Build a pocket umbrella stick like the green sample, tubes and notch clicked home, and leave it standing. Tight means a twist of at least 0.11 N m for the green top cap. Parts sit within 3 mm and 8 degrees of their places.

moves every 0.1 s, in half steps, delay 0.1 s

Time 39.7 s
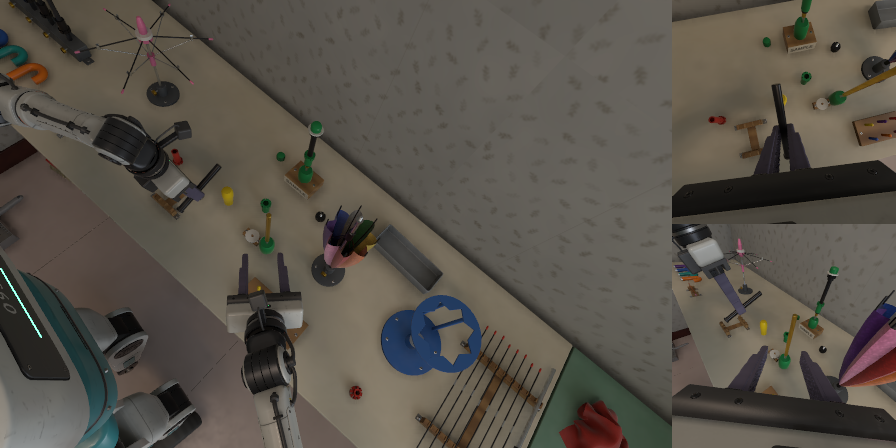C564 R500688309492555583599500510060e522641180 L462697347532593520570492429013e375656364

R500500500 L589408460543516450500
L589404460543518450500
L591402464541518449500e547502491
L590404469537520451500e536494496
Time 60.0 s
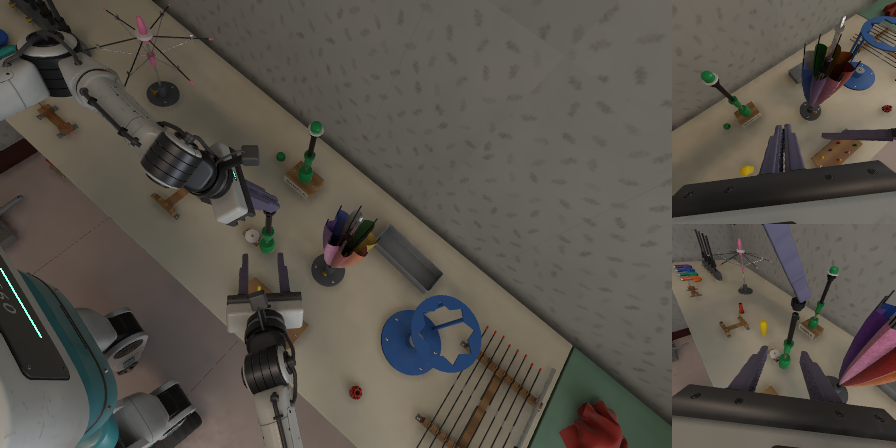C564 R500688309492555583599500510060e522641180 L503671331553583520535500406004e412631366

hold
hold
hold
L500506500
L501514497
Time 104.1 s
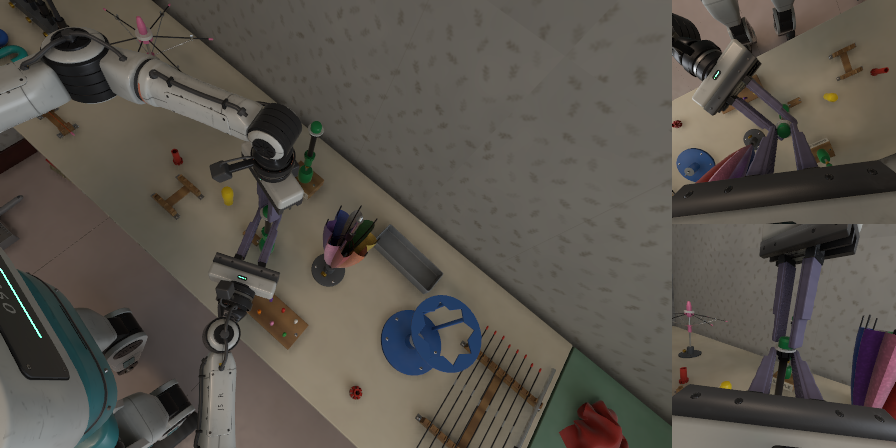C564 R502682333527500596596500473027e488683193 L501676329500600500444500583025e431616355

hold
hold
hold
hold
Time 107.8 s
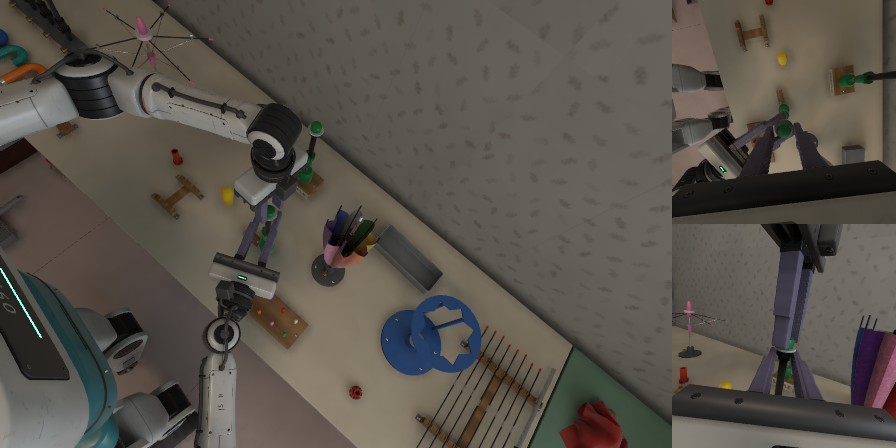C564 R502682333527500596596500473027e488683193 L501676329500600500566500575037e432624353

hold
hold
L500502500
L500502500500506500500
L498502501500530500500
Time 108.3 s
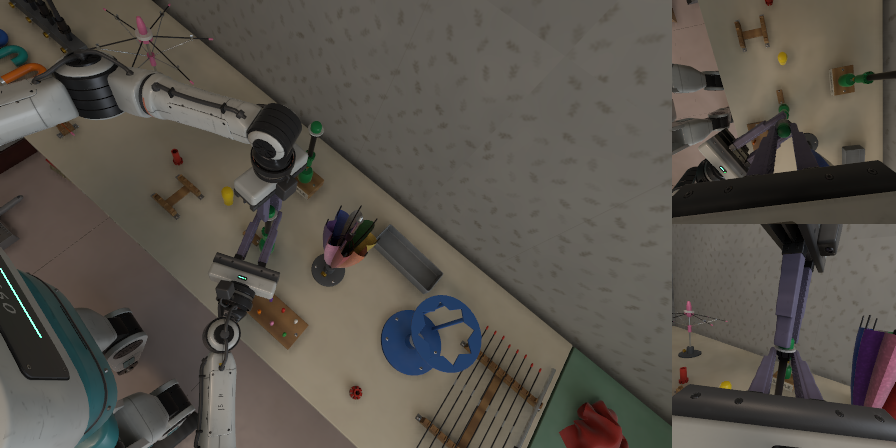C564 R502682333527500596596500473027e488683193 L501676329500600500566500575025e432624353

L498502501500558500500
L500502500500582500500
L500502500500598500500
L500500500500604500500
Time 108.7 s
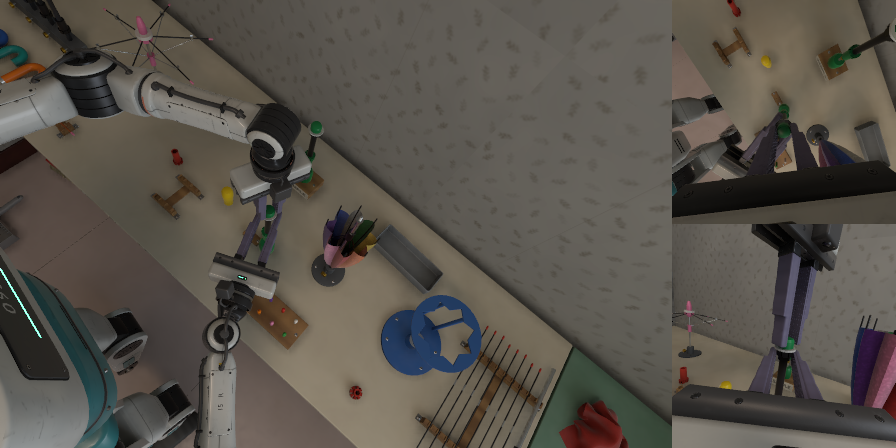C564 R502682333527501596596500473027e488683193 L501676329500600500590500543025e431624353

L500500500500606500500e498488504
L501500502500606500500
L500500500500606500500
L500500500500606500500
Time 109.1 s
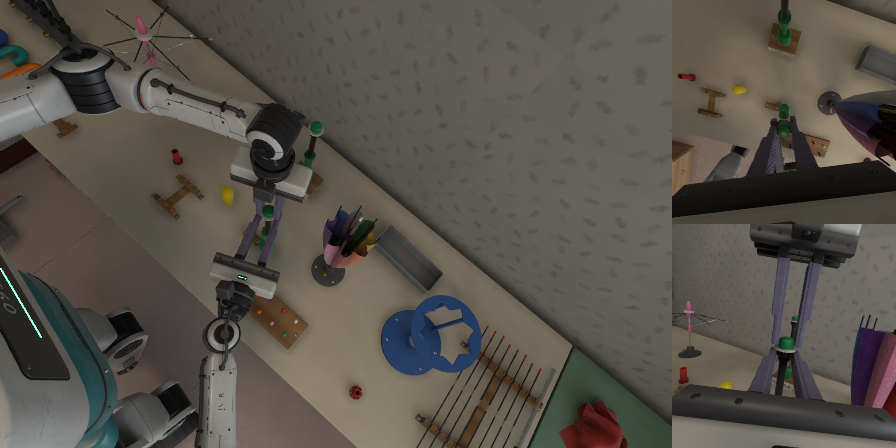C564 R502682333527501596596500473027e488683193 L501676329500600500594500465025e431622354

L500500500502606499500e501488502
L500500500502606499500
L500500500500606500500
L500500500500606500500
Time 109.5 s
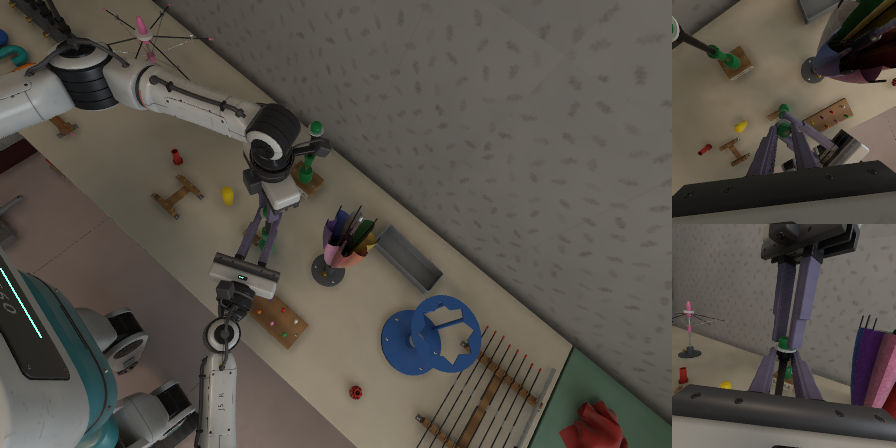C564 R502682333527500596596500473027e488683193 L501676329500600500539500408025e431620354

L502500499500606500500
L502500499500606500500e500492500
L502500499502606499500
L500500500502606499500
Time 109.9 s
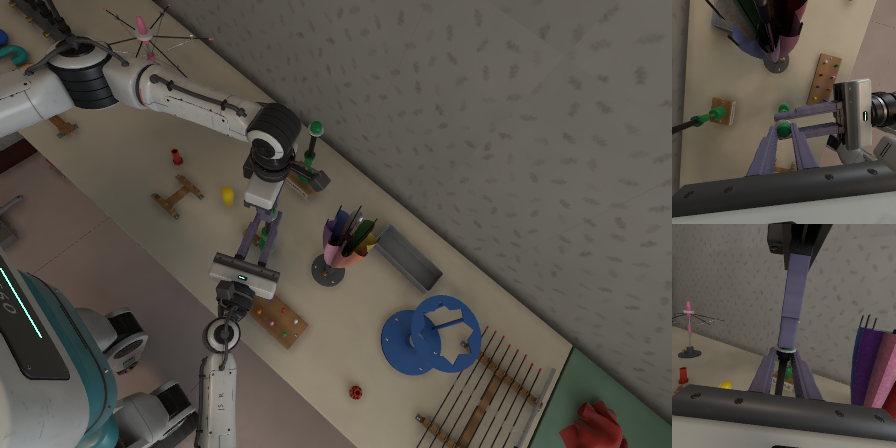C564 R502682333527500596596500473027e488683193 L501676329500600500461500408025e431619354

L500500500500608500500
L502500499500606500500e498492501
L502500499500606500500
L499500498500608500500
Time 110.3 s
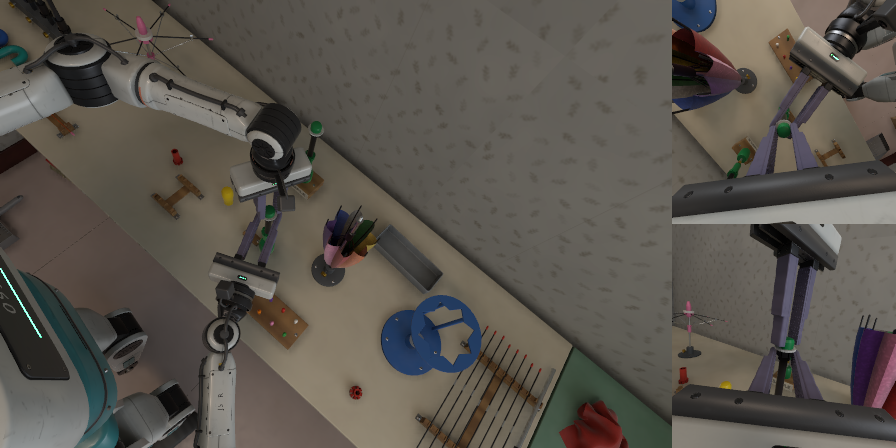C564 R502682333527500596596500473027e487683193 L501676330500600500406500465025e431618355

R498500501500498500500 L500500500500608500500
L500500500500606500500e497494502
Re506500498 L500500500500604500500
L500500500500592500500
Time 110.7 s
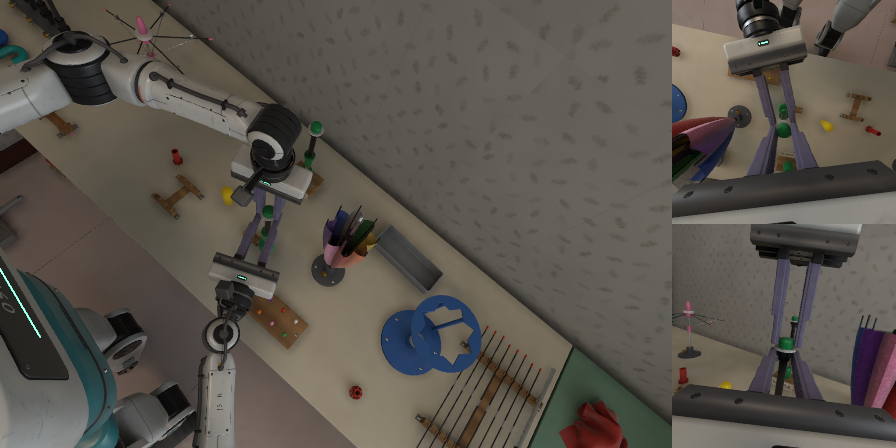C564 R502682333527500596596500473028e487683193 L501676329500600500410500543025e431617355

L500500500500574500504
L500500500500544500500
hold
hold
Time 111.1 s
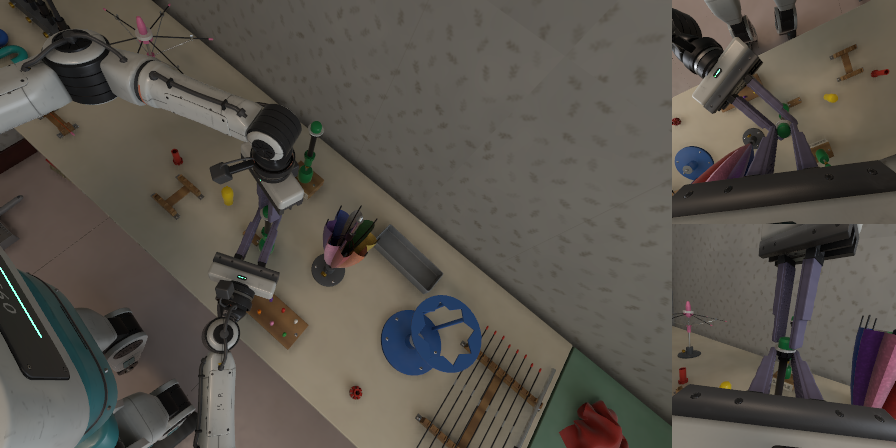C564 R502682333527500596596500473028e487683193 L501676329500600500444500583025e431617355

L500500500500502500504
hold
hold
R500500500500498500527 L500500500500502500519
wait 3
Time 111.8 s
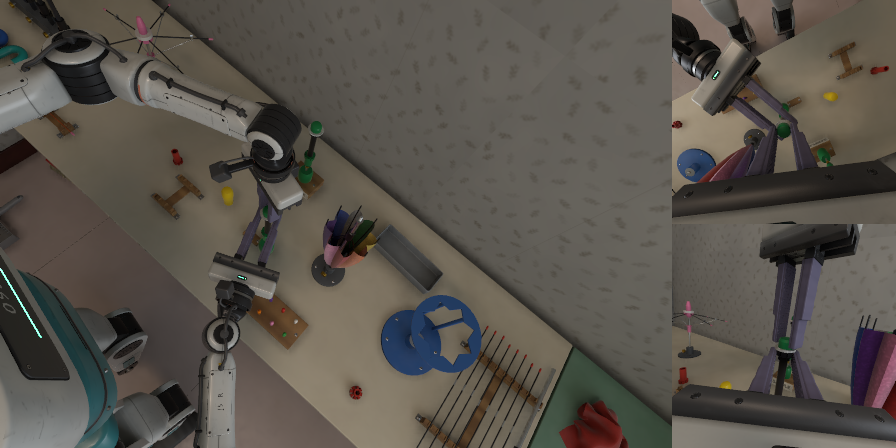C564 R502682333527500596596500473028e487683193 L501676329500600500445500583028e431617355

hold
hold
hold
hold
R498500494 L500494500
